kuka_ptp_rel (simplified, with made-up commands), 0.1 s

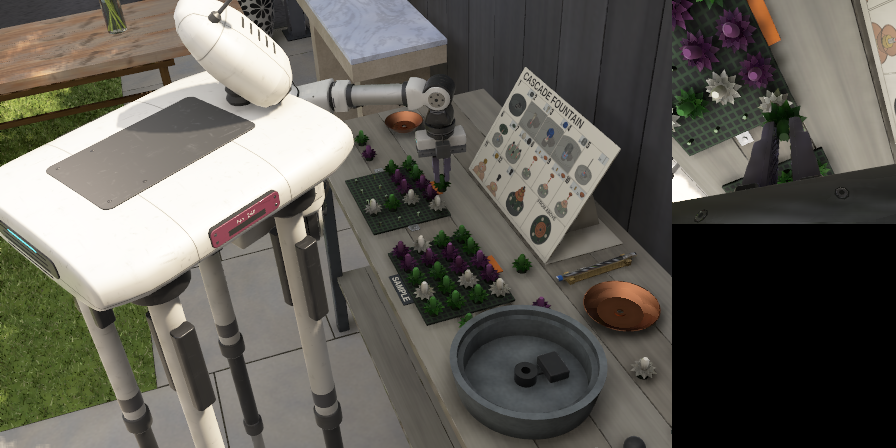R joints -55 99 81 115 78 94 72, 678 -29 927, 1 0 -100, 73 -68 1, 12. Torso joints 575. Base. Camera -524 -981 1959, 53 60 -60, 69 -72 -10

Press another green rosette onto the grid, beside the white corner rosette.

PTP_REL {A1 -2.82, A2 -0.68, A3 -0.11, A4 3.06, A5 -0.04, A6 -0.18, A7 0.40}
GRIP(0.2)
